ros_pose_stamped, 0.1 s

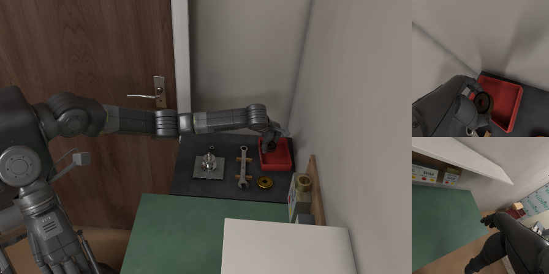R 428 83 377, 0 0 -100, 100 0 0, 96, tips 15 -12 123, 21 106 124, 4 106 125, -13 107 122, -28 104 102. L 177 858 73, 0 -1 -100, 31 -95 1, 50, tips 16 -14 124, 24 -79 125, 6 -79 125, -10 -43 56, -22 -42 51. Base. Camera 884 71 1059, -60 42 -68, 57 82 0
right_pose: {position: {x: 0.4283, y: 0.0831, z: 0.3774}, orientation: {x: 0.707, y: 0.707, z: -0.002, w: 0.001}}
right_gripper: {position: 0.0960}
right_thumb: {thumb_x: 0.0149, thumb_y: -0.0120, thumb_z: 0.1231}
right_index: {index_x: 0.0211, index_y: 0.1056, index_z: 0.1242}
right_middle: {middle_x: 0.0039, middle_y: 0.1063, middle_z: 0.1253}
right_ring: {ring_x: -0.0125, ring_y: 0.1067, ring_z: 0.1216}
right_little: {little_x: -0.0282, little_y: 0.1043, little_z: 0.1022}
left_pose: {position: {x: 0.1769, y: 0.8583, z: 0.0733}, orientation: {x: 0.988, y: 0.156, z: -0.002, w: 0.007}}
left_gripper: {position: 0.0498}
left_thumb: {thumb_x: 0.0157, thumb_y: -0.0143, thumb_z: 0.1244}
left_index: {index_x: 0.0235, index_y: -0.0791, index_z: 0.1250}
left_middle: {middle_x: 0.0064, middle_y: -0.0790, middle_z: 0.1251}
left_ring: {ring_x: -0.0098, ring_y: -0.0433, ring_z: 0.0556}
left_little: {little_x: -0.0221, little_y: -0.0420, little_z: 0.0510}
base: {forward: 0.0000, left: 0.0000, turn_left: 0.000}

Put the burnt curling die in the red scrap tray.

right_pose: {position: {x: 0.4287, y: 0.0827, z: 0.3773}, orientation: {x: 0.707, y: 0.707, z: -0.002, w: 0.000}}
left_pose: {position: {x: 0.1863, y: 0.8834, z: 0.0700}, orientation: {x: 0.986, y: 0.167, z: 0.000, w: -0.002}}
left_gripper: {position: 0.0350}
left_thumb: {thumb_x: 0.0163, thumb_y: -0.0286, thumb_z: 0.1225}
left_index: {index_x: 0.0227, index_y: -0.0716, index_z: 0.1243}
left_middle: {middle_x: 0.0064, middle_y: -0.0715, middle_z: 0.1234}
left_ring: {ring_x: -0.0099, ring_y: -0.0427, ring_z: 0.0558}
left_little: {little_x: -0.0216, little_y: -0.0416, little_z: 0.0514}
base: {forward: -0.0001, left: 0.0000, turn_left: 0.000}
